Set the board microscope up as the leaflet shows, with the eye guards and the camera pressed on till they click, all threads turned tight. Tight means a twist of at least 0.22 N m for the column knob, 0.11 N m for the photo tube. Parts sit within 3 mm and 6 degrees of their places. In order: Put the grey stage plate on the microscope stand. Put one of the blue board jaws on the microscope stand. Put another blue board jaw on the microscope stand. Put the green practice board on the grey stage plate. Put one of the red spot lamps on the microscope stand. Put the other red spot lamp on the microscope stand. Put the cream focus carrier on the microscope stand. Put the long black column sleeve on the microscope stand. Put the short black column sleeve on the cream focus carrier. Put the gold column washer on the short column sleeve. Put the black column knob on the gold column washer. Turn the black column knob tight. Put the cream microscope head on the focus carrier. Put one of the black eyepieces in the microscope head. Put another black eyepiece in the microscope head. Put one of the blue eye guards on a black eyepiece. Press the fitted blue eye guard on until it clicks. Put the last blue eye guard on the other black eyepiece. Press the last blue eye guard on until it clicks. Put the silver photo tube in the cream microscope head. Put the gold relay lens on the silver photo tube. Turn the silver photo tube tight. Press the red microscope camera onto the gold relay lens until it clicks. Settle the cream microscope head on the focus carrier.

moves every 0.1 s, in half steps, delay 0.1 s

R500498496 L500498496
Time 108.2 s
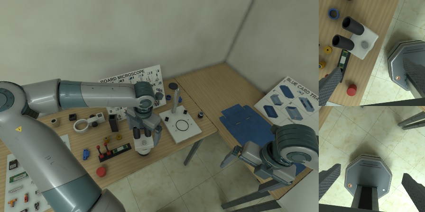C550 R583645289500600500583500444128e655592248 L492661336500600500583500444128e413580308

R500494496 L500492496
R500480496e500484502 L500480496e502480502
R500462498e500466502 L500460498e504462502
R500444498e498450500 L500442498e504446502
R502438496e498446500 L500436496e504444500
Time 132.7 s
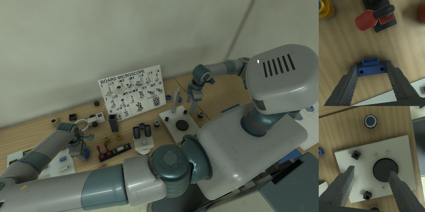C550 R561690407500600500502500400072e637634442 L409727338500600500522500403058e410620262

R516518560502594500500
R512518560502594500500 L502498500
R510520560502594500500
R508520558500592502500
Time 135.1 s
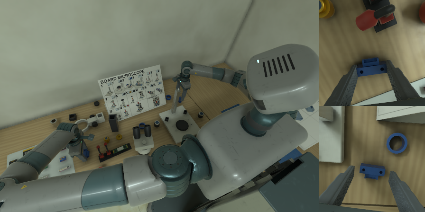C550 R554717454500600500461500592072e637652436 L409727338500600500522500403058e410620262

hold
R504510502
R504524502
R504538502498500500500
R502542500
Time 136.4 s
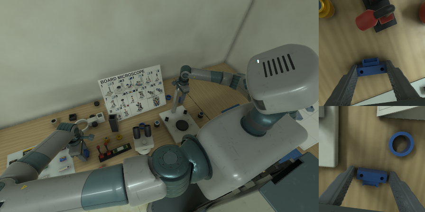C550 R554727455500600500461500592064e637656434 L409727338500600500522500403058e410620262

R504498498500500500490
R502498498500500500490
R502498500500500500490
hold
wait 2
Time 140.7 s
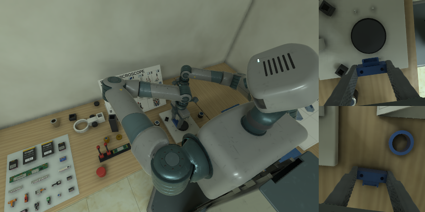C550 R554727455500600499461500592057e637656434 L540710385500600499545499411058e458626372

L500534498
hold
hold
hold
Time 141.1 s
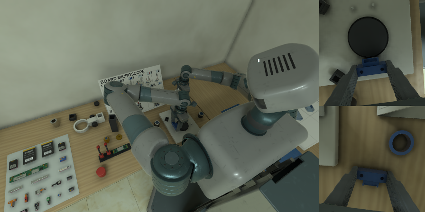C550 R554727455500600499461500592057e637656434 L541716385500600500545500411058e459632372

hold
hold
hold
L496498496
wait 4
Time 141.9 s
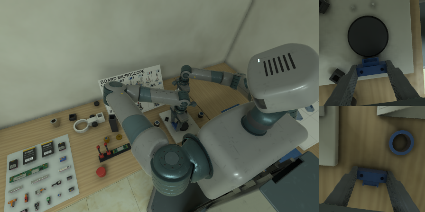C550 R554727455500600499461500592057e637656434 L540716385500600500545500411058e458632371

L500500496
L500504496
hold
L498502496
L498502496
L498506496
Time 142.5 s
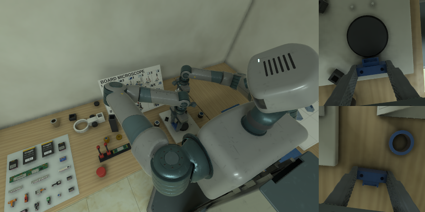C550 R554727455500600499461500592057e637656434 L540717385500600500545500411058e458633371

L500510498
L500512498
L500514498
L500514498
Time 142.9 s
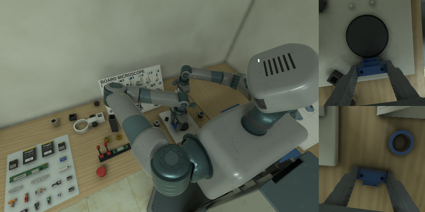C550 R554727455500600499461500592057e637656434 L540719385500600500545500411058e458634371

L500510498
hold
hold
hold
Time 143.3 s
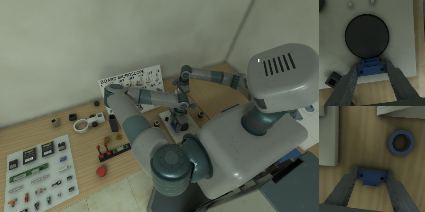C550 R554727455500600499461500592057e637656434 L540721385500600500545500411058e459635371

hold
L500500496500500500513
hold
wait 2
L498498498
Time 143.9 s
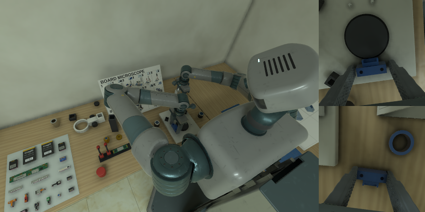C550 R554727455500600499461500592057e637656434 L540721385500600500545500411071e459635371

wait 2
R500478498 L500480498
R500458496502494500500 L500458498
R506434492502470500500 L498424498
R512424484500444500500 L496398496
R523436471500424500500 L490378492
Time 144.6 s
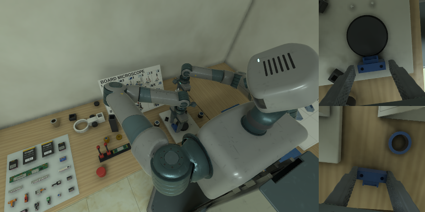C550 R555721455500600500456500590057e638653435 L540715385500600500545500411071e458631371

R533456463500416500500 L482374489
R541478453500412500500 L467394481e461418483
R542484449500408500500 L451420475500498500468e451434469
R540488443500406498500 L427440464e430450448
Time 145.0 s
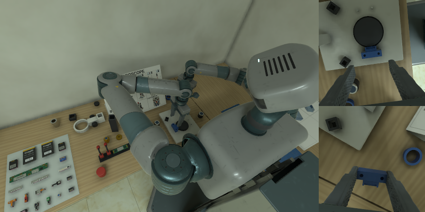C550 R561713448499600500416499555057e646647436 L536693383500600500545500411065e452615370

R538488439500406498500 L405446455
R534488437500406498500 L384450445
R530488435498406500500 L372454438
R528488435498406500500 L364460436
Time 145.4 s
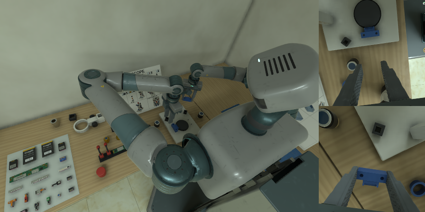C550 R566711440500600501400500509057e651644435 L523685377500600501545500411039e440609360

R524488433498406500500e518482499 L362468434
R520488431500406500500e510482502 L360478434
R514488430500406498500 L358486434
R510488428500406498500 L358498434
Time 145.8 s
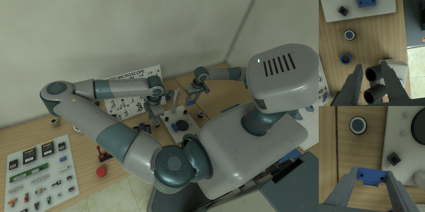C550 R571709429499600500411500455057e656641435 L500679367501600501545500411039e421605334

R506488430500406500500 L358506432498498502500
R500488430500404500500 L366516436
R496490430500404500500 L378520442e473514341
R492490430500406500500e464492513 L403526453e486512374
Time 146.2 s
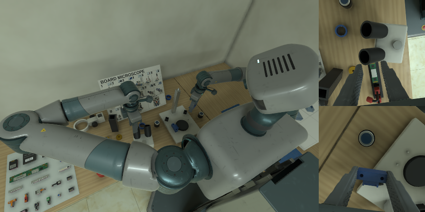C550 R572708417500600501449500414057e655640435 L475680356501600500546500411039e409607302

R492490430498408498500 L427530466
R488492436498410498500 L449552476
R488502440498414500500 L465580483
R489526454500422500500 L476610489
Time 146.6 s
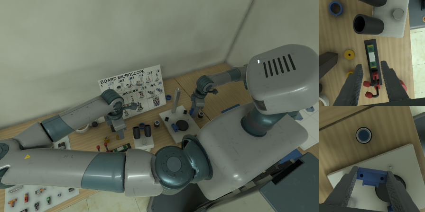C550 R570706405500600500502500400057e648639438 L461686349501600500546500411039e407610283

R493548466500434500500 L484630492
R497558480500456500500 L492626494
R500550490500476500500 L498610496e502542514
R502530498 L502582498
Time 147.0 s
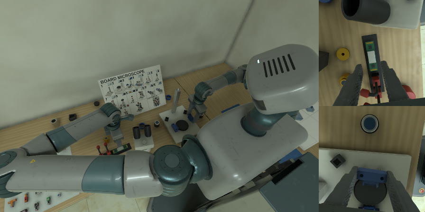C550 R568713399500600500541500409057e643643438 L457706348500600499546499411039e408619282

R502514498 L504558500
L502532500
hold
hold
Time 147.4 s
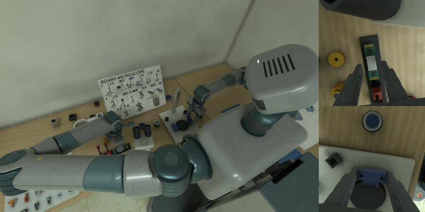C550 R568717399500600500545500411057e643646437 L457718347500600499546499411039e408623284

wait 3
L504496500
hold
hold
L504498500
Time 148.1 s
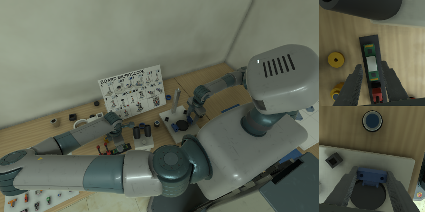C550 R568717399500600500545500411057e643646437 L457718348500600500546500411039e408624284

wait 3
L502498498
R502500500
R502502500
R504506500
R502510500
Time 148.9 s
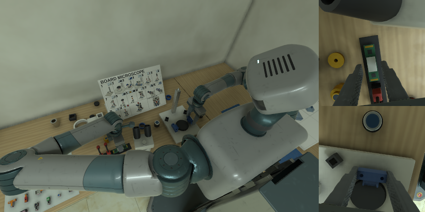C550 R568717399500600500545500411057e643646437 L457718348500600500546500411039e408624284

R502512500
R502514500
R502514498
R502512498
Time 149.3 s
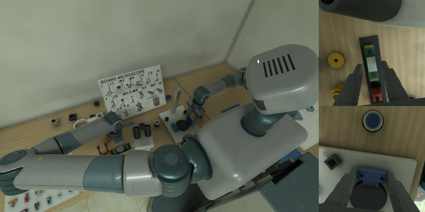C550 R568719399500600500545500411057e644647436 L457718348500600500546500411039e408624284

R502508498
hold
hold
hold
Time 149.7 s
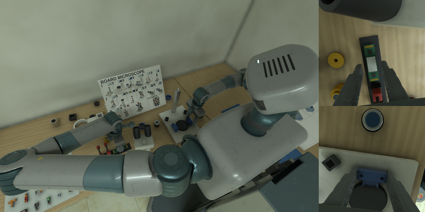C550 R568721399500600500545500411057e644648436 L457718348500600500546500411039e408624284

hold
R502500500500498500513 L502516500502498500500
L502532500
L502540498
L502536500
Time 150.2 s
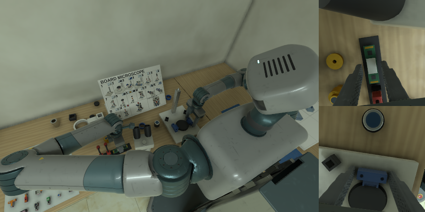C550 R568721399500600500545500411070e644648436 L457722348500600500547500412039e408625284

L502522500
hold
hold
hold
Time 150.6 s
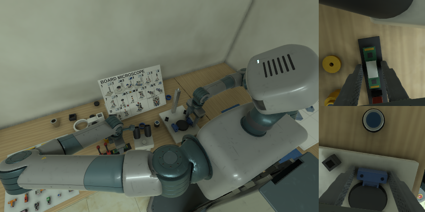C550 R568721399500600500546500411070e644648436 L457726348500600501547501412039e409627285

L502498498500500500462
hold
hold
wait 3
R502482498e498486506 L502478498
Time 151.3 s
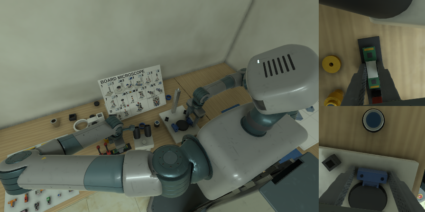C550 R568721399500600500546500411070e644648436 L457726348500600501547500412023e409627285

R504466498e500474510 L502454498
R508454502 L500418500
R516452506 L502388500
R539450519 L504362500
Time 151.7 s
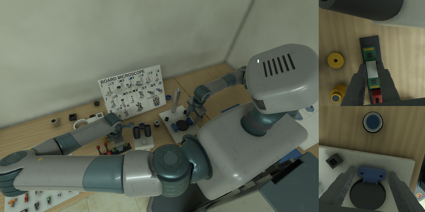C550 R569714399500600500545500411070e644643437 L457715348500600501547501412023e408622282

R563450530 L506346500
R589450545 L512342502e496430500
R608450555 L518346505
R620450560 L528370509
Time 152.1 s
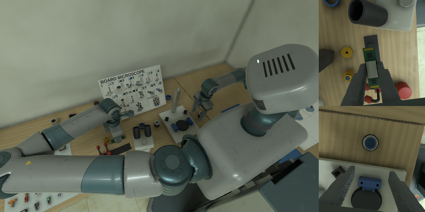C550 R579707405500600500546500411070e655637436 L458692348500600501547501412023e407614280

R624454562 L536400515498502500500
R624458562 L555438522
R620462562 L573464532
R606470555 L599480545
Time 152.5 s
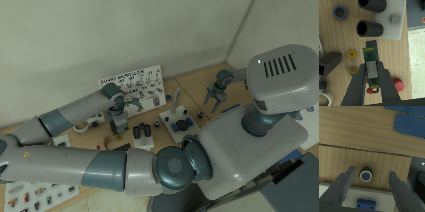C550 R600700415500600500546500411070e681626425 L465676351500600501546501411023e408606286

R589478545500500500500 L624488554e531480669
R567486534 L640494562e548480689
R549492523 L646500566e566484694
R528496513 L648508566e582494690
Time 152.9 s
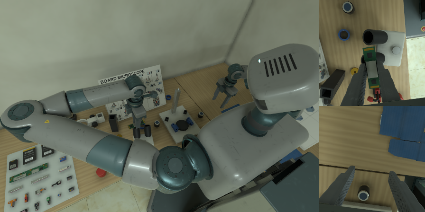C550 R615696423499600500546500411070e698619412 L485674361499600500546500411023e412602312

L648516566e595504681
L648524564502502498500e603514667
L646532562e617520655
Re496496504 L644538562e620530638
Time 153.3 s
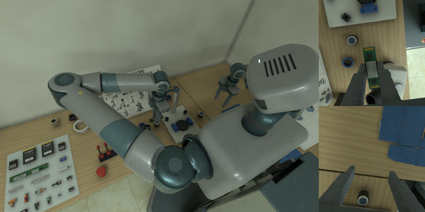C550 R617696425500600500546500411070e700618410 L511677372499600500546500411023e428602345

L642544562
L638550560
L632556558
L616556551
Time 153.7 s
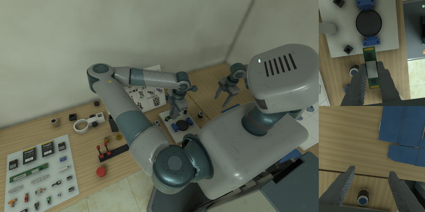C550 R617696425500600500546500411070e700617410 L538686384499600500545500411023e455609372

L595558543
L571574532
L549594523502502498500
L530606513
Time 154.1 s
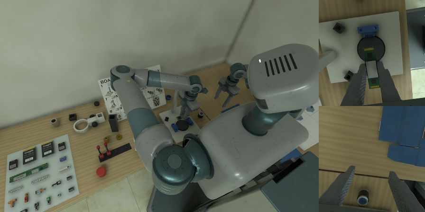C550 R617696425500600500546500411070e700617410 L551696390500600500545500411023e467615379

L516606506
L506586502e514556498
L500562500e510536498
L498534498
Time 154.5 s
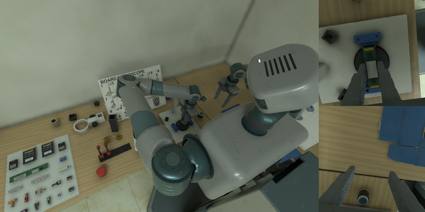C550 R617696425500600500546500411070e700617410 L554713392500600500545500411023e472628379

hold
hold
hold
L500498498
hold
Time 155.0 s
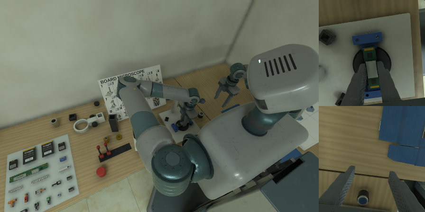C550 R617696425500600500546500411070e700617410 L554716392500600500545500411023e472630379

hold
hold
R496498496 L498498496
L496498496
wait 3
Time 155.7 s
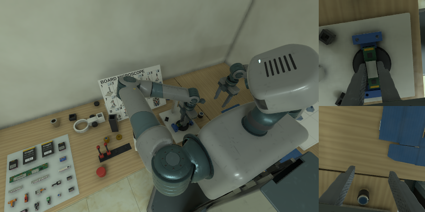C550 R617696424500600500546500411070e700618410 L554716392501600500545500411023e472630379

L500498498
hold
L500500498498500502500
L500504498496500506500
L500506496496500508500
L500508496
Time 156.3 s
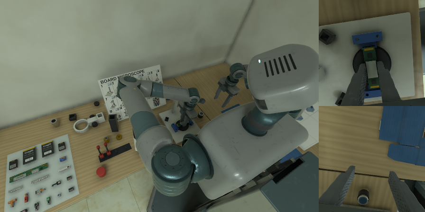C550 R617696424500600500546500411070e700618410 L554717392499600499545500411023e473630379

L500506496
L500504498
L500502500502500498500
L500502500502500496500
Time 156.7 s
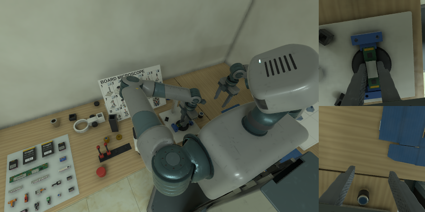C550 R617696424500600500546500411070e700618410 L554718392497600498545500411023e475631380

L500504498504500494500
hold
L500502496
hold
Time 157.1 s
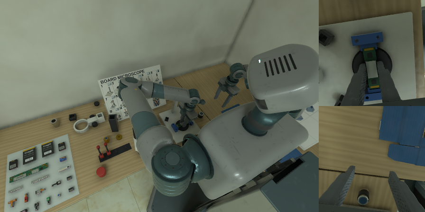C550 R617696424500600500546500411070e700618410 L554719392499600500545500411023e473632379

hold
hold
L498500498500500500513
hold
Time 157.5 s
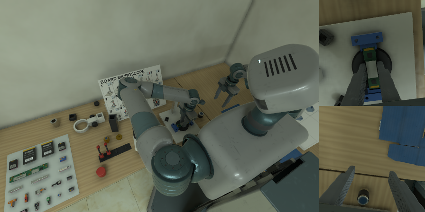C550 R617696424500600500546500411070e700618410 L554719392500600500545500411023e473632379

hold
hold
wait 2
R498478496500506500460 L500482498
R498452496500516502460 L500462498500498500500
